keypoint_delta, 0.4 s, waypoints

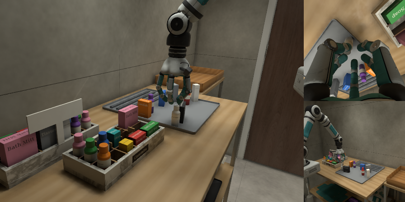R 88 234 722, -1 100 0, -78 0 63, 32, tips 0 -24 146, 22 -7 146, 14 20 145, -14 19 146, -24 -7 145. Base. Camera 354, 1 32 95, 100 -5 0

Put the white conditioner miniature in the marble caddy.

R516506517505499497498499504t500500501i501499500m500500501r500501500l501500501 B500500500
